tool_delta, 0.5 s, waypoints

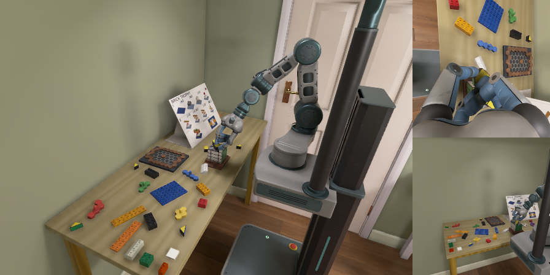R 81 559 986, -50 84 -22, -39 0 92, 21, tips 0 -21 158, -23 0 97, 0 20 157, 14 0 131. Base. Camera 701, 2 47 88, 100 -4 0

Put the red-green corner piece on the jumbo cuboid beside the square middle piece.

R440561471497500504485t500503499i499500501m500495498r503500497 B500500500
